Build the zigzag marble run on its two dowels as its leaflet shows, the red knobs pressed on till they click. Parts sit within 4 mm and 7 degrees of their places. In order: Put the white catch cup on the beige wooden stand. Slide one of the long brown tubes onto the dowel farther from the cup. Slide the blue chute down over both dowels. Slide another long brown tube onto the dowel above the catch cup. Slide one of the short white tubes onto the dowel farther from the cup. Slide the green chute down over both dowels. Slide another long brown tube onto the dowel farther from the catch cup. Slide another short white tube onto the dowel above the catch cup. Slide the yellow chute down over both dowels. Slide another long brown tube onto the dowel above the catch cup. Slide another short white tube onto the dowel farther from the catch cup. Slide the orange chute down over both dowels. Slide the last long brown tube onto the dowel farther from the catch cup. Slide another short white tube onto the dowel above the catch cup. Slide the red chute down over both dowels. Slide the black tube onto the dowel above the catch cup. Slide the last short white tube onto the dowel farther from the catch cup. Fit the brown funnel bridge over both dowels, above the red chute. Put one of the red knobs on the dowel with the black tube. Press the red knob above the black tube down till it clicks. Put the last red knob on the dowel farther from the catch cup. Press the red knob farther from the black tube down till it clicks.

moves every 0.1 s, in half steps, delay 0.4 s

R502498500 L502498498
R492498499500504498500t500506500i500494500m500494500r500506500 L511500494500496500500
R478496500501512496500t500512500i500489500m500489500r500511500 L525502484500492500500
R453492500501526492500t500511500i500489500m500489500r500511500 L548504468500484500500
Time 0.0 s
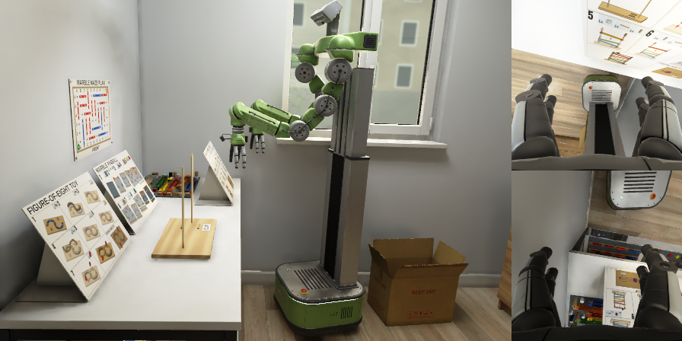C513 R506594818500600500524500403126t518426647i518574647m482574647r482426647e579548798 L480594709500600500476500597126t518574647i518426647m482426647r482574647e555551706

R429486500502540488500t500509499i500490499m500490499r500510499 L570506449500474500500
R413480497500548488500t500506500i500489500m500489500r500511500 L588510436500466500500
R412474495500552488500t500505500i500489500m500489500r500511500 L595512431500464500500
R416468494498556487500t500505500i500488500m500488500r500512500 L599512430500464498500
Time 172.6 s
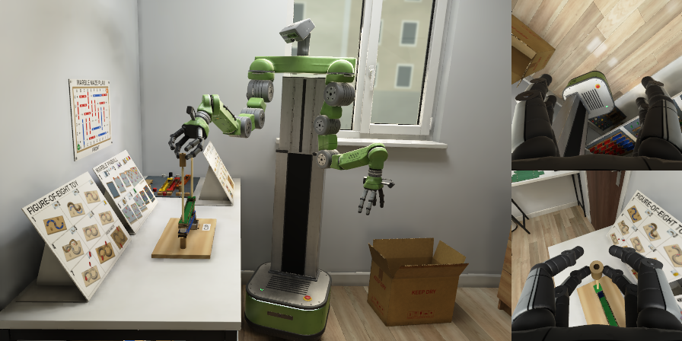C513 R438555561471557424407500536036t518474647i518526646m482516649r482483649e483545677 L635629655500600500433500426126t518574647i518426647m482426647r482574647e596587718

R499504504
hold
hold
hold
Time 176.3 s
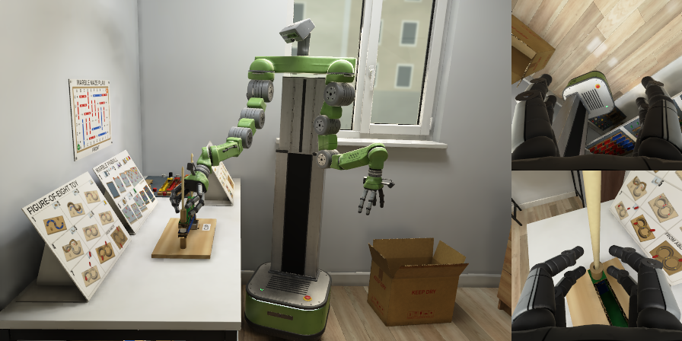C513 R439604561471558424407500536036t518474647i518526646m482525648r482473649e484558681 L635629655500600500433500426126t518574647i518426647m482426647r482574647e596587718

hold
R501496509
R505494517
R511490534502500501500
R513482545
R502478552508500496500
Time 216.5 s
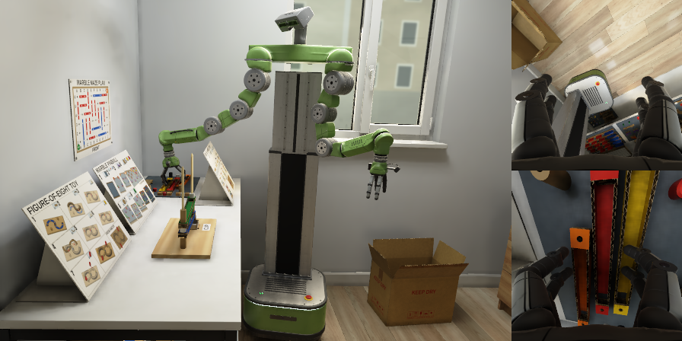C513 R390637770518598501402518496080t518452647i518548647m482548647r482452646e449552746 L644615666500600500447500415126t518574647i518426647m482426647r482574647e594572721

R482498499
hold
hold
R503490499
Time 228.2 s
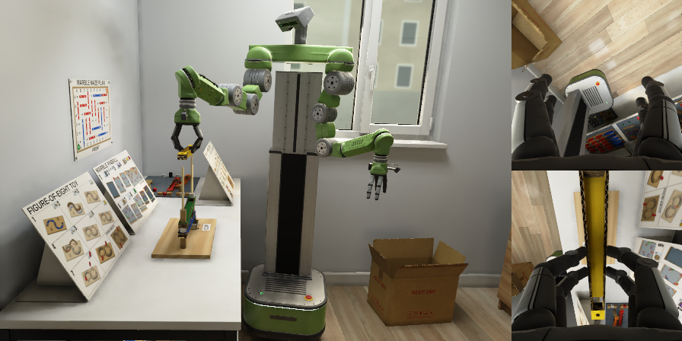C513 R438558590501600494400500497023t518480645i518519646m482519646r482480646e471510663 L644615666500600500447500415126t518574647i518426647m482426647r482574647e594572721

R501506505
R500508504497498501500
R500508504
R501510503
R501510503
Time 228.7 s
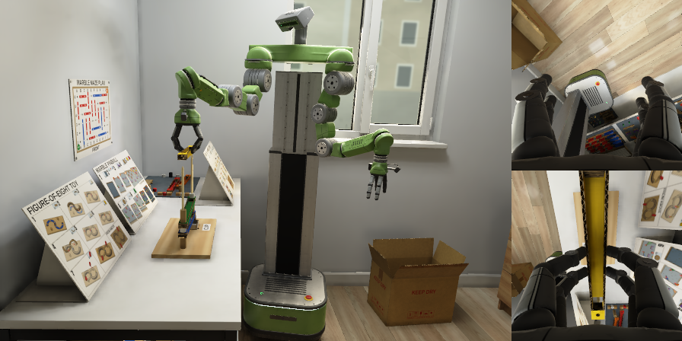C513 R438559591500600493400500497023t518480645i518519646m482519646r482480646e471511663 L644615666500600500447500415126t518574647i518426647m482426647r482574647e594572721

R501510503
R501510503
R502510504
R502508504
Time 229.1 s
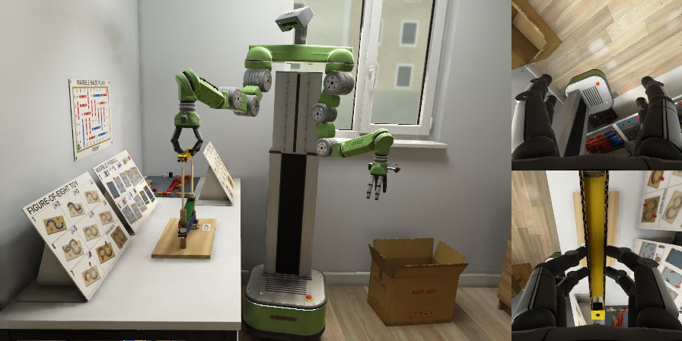C513 R438561591500600492400500497023t518480645i518519646m482519646r482480646e471513664 L644615666500600500447500415126t518574647i518426647m482426647r482574647e594572721

R502508501
R502510501
R501510503
R501508503
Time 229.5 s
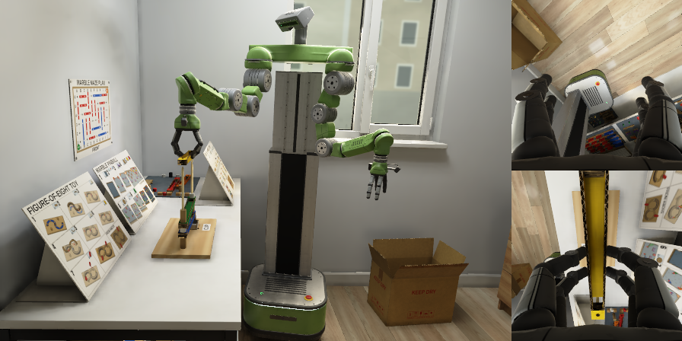C513 R438564591500600492400500496023t518480645i518519646m482519646r482480646e471515664 L644615666500600500447500415126t518574647i518426647m482426647r482574647e594572721

R501508503
hold
R502502504
hold
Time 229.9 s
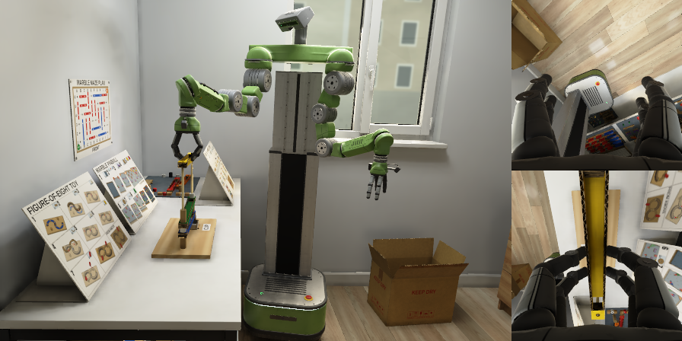C513 R438566591500600492400500496023t518480645i518519646m482519646r482480646e471516664 L644615666500600500447500415126t518574647i518426647m482426647r482574647e594572721

hold
hold
R501510503
R501526503
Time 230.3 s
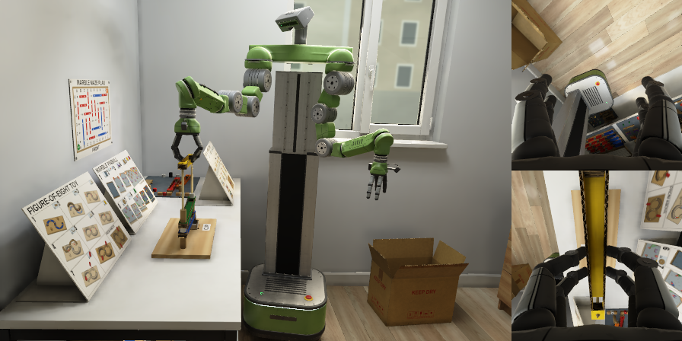C513 R438567591500600492400500496023t518480645i518519646m482519646r482480646e471517665 L644615666500600500447500415126t518574647i518426647m482426647r482574647e594572721

R501550503
R502568501
R501582503
R501586503
R501584503
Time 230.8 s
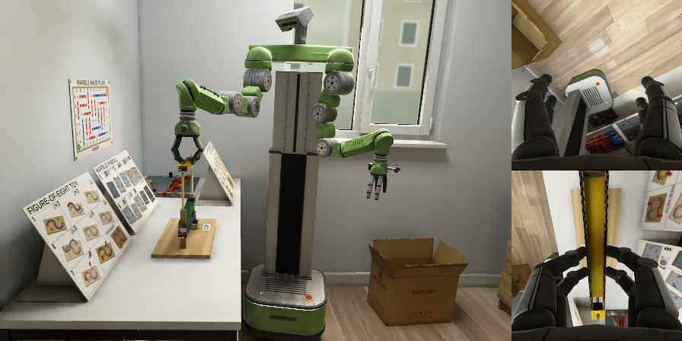C513 R438570591500600492400500496023t518480645i518519646m482519646r482480646e471519665 L644615666500600500447500415126t518574647i518426647m482426647r482574647e594572721

R502580501498502499500
R502566501
R501548503e500522500
R501528503
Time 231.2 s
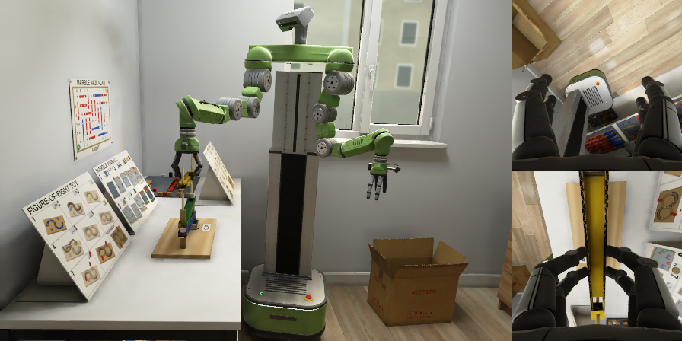C513 R438587591500600493400500497023t518480645i518519646m482519646r482480646e471526665 L644615666500600500447500415126t518574647i518426647m482426647r482574647e594572721

R501514503
R502502501
hold
hold
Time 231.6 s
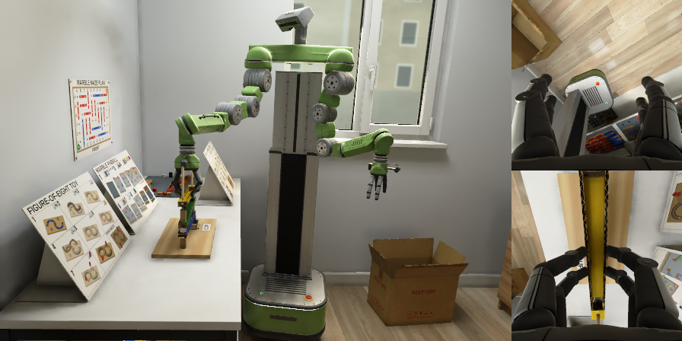C513 R438601591501600493400501497023t518480645i518519646m482519646r482480646e471531665 L644615666500600500447500415126t518574647i518426647m482426647r482574647e594573721

hold
Rt500492500i500511500m500511500r500489500
Rt500487499i500510499m500510499r500490499
Rt500484499i500510499m500510499r500490499
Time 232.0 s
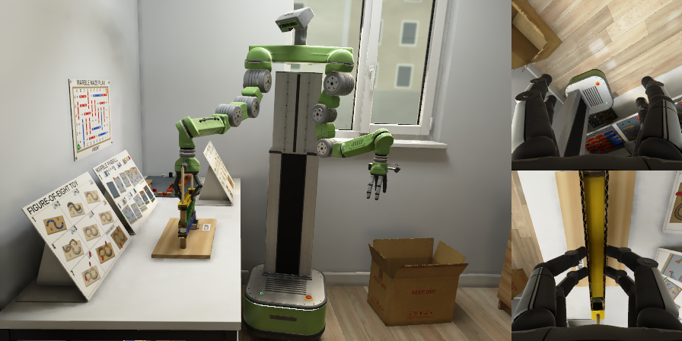C513 R438603591501600492400501497023t518480645i518519646m482519646r482480646e471532665 L644615666500600500447500415126t518574647i518426647m482426647r482574647e594573721

Rt500493501i500508500m500508500r500491500
Rt500503501i500502501m500502501r500498501
Rt500506502i500499502m500499502r500502502
Rt500505501r500504501
Ri500498501
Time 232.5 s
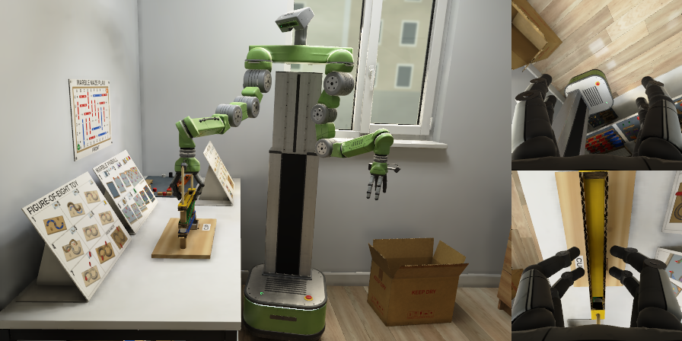C513 R438603591501600492400501497046t518466644i518528645m482528645r482471645e471532665 L644615666500600500447500415126t518574647i518426647m482426647r482574647e594573721

hold
Rm500499500
hold
hold
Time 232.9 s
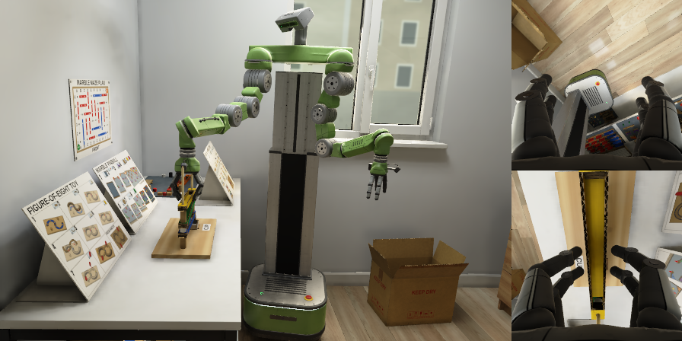C513 R438603591501600492400501497041t518472646i518529647m482529647r482472647e471532665 L644615666500600500447500415126t518574647i518426647m482426647r482574647e594573721

R501490503t500502500i500497499m500496499r500503500e500486500 Le499486502
R497480505500498500500t500507498i500488497m500488497r500511497
R482466515499496502500t500502499i500496499m500496499r500503499
R465460528497496501500t500499501i500502501m500502501r500499501
R443456543496492500500
R426464561496486500500r500497501
R420476579494482499500i500501500
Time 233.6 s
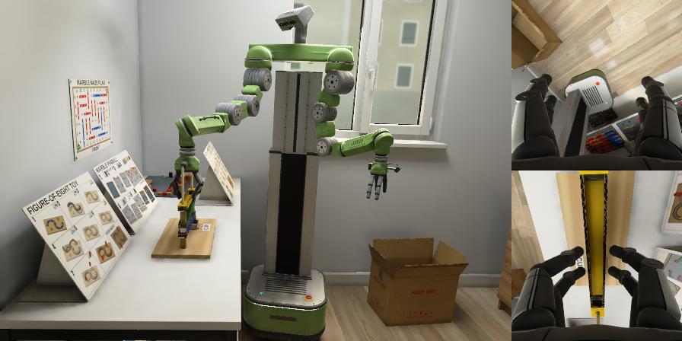C513 R437601591501600492400501497033t518475646i518524646m482524646r482475646e471530665 L644615666500600500447500415126t518574647i518426647m482426647r482574647e594571722

R428486590492478498500
R439496599490476497500
R449504605488472497500
R461512609488470497500
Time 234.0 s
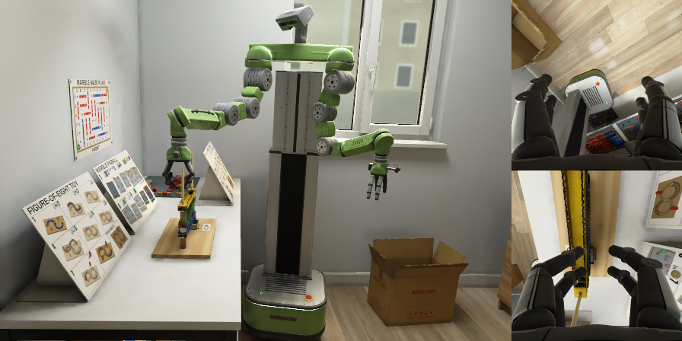C513 R426593599501599489400500490036t518474647i518526647m482525647r482475647e467531672 L644615666500600500447500415126t518574647i518426647m482426647r482574647e594571722

R470516612489468496500e494540570
R475520615488468493500e495536569
R480522615486468492500e495528564
R483520615487468490500e493518561
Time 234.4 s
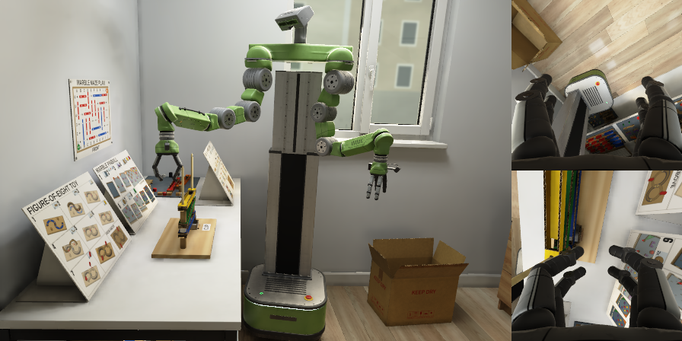C513 R412592619505598482404500473036t518474647i518526646m482525647r482474647e462538686 L644615666500600500447500415126t518574647i518426647m482426647r482574647e594571722

R483518617487470490500e488510553
R482514616489470491500e481504549
R482510616490470490500e474496545
R480506615489472487500e465488540
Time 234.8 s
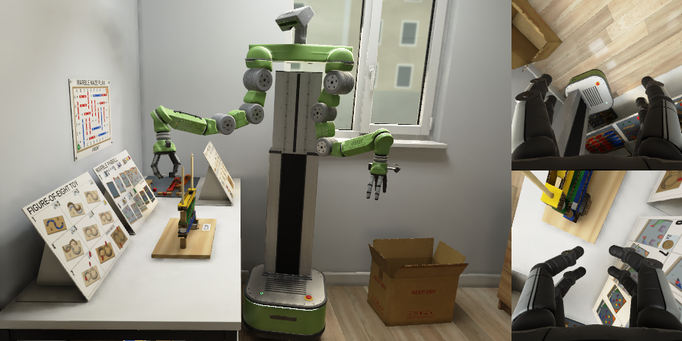C513 R407596643514596474413499452036t518474647i518526646m482526647r482474647e462546701 L644615666500600500447500415126t518574647i518426647m482426647r482574647e594571722

R476500613489472487500
R476496611491474488500
R478494603493476489500e452454535 Le500502500
R485494579495482493500e460456525
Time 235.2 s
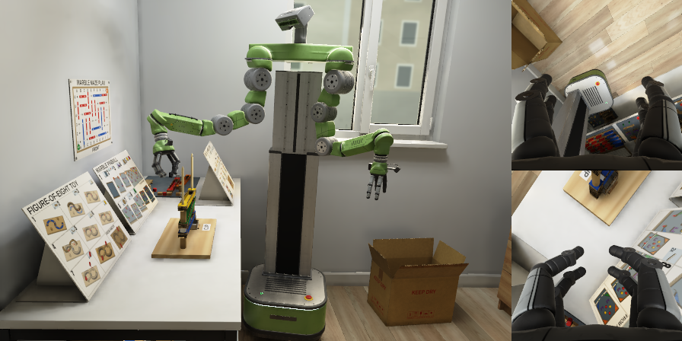C513 R403599667526592470425499433036t518474647i518526646m482526647r482474647e459547713 L644615666500600500447500415126t518574647i518426647m482426647r482574647e594571722

R492494551496488495500e472468516 Le500500500
R498496524499494497500
R502498508
hold
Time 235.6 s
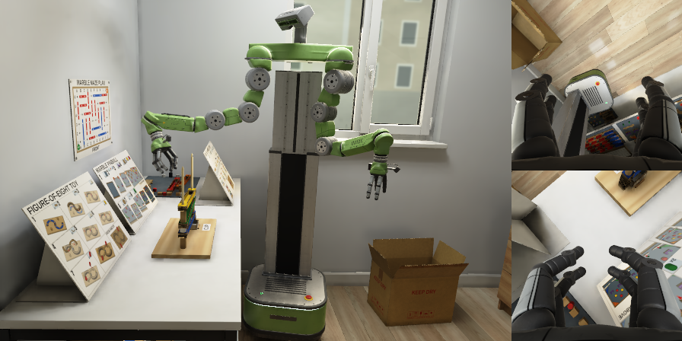C513 R398599690540586469439499421036t518474647i518526646m482526647r482474647e450541721 L643615666500600500447500415126t518574647i518426647m482426647r482574647e594571722

R502498501
L502498501
R502488501 L502490501
R502472501e500476500 L502474501e500480500
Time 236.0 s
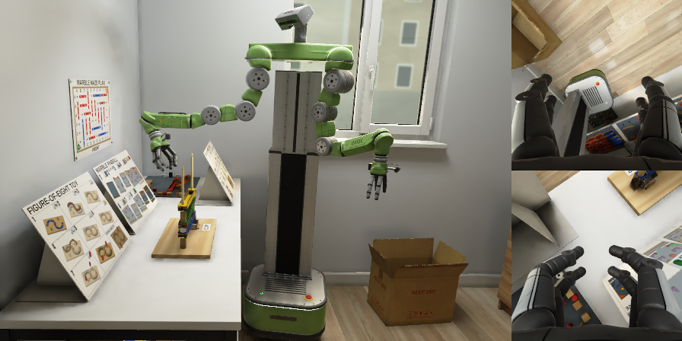C513 R397598697544584469444499417036t518474647i518526646m482526647r482474647e446537723 L644615666500600500447500415126t518574647i518426647m482426647r482574647e594571722

R502458501e500462500 L502462501e500462500
R502458501e500458500 L503460502e499454502
R504472500e500470500 L503474502e499468502
hold
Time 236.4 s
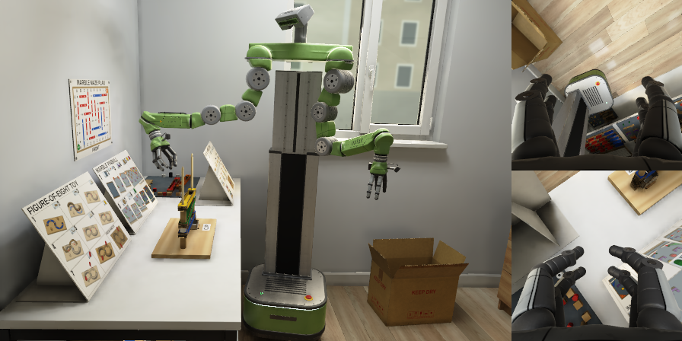C513 R397598697544585470444500417036t518474647i518526646m482526647r482474647e446536723 L644614666500600500447500415126t518574647i518426647m482426647r482574647e594571721

hold
R502498501
hold
hold
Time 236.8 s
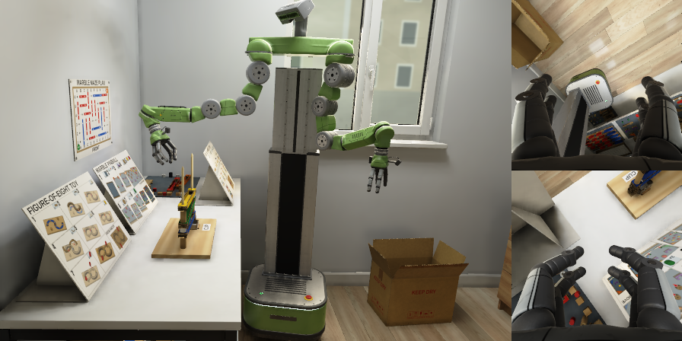C513 R397590697544585470444499417036t518474647i518526646m482526647r482474647e446528723 L644607666500600500447500415126t518574647i518426647m482426647r482574647e594563721

B501501498
B508505486
B517511469
B523515456
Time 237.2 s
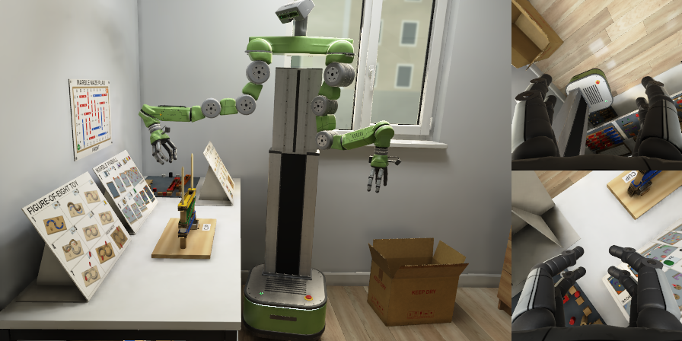C513 R397590697544585470444500417036t518474647i518526646m482526647r482474647e446528723 L644607666500600500447500415126t518574647i518426647m482426647r482574647e594563722

B523515457
B517511469
hold
L496494509
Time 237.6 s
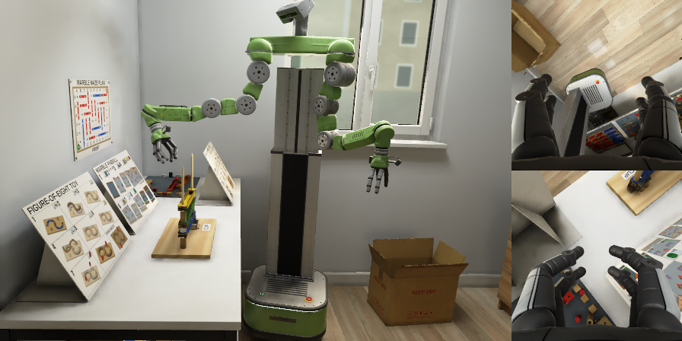C513 R397590703542584467439499421036t518474647i518526646m482526647r482474647e447528724 L641606657500600499442500419126t518574647i518426647m482426647r482574647e594563716

hold
hold
hold
hold
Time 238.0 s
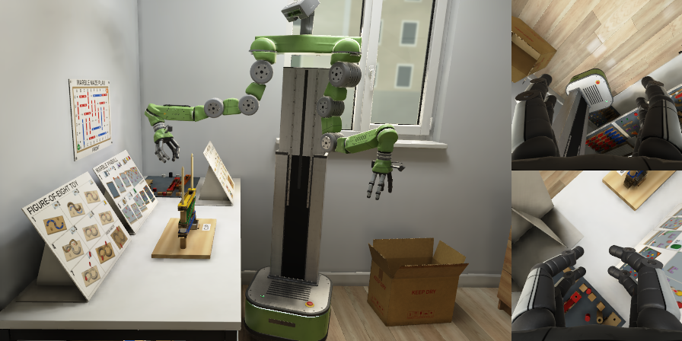C513 R398590705539585465433500425036t518474647i518526646m482526647r482474647e449528726 L638608642500600501436501423126t518574647i518426647m482426647r482574647e596563705

hold
hold
hold
hold
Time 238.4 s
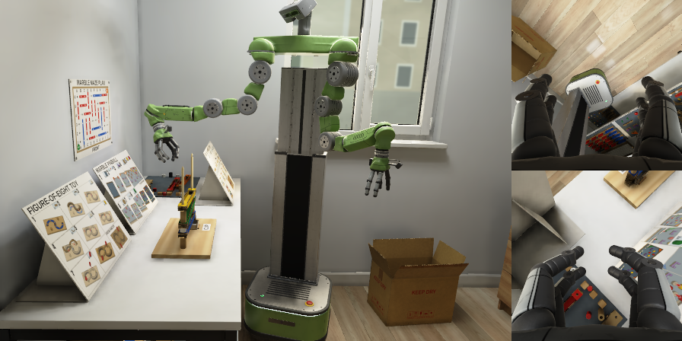C513 R397590708540584464433499425036t518474647i518526646m482526647r482474647e449528727 L637606645500600500436500423126t518574647i518426647m482426647r482574647e595563706

R508508516501506503500
R516518528503512503500e528514511
R527534550505520504500e543528522
R534550570507528505500e555542529
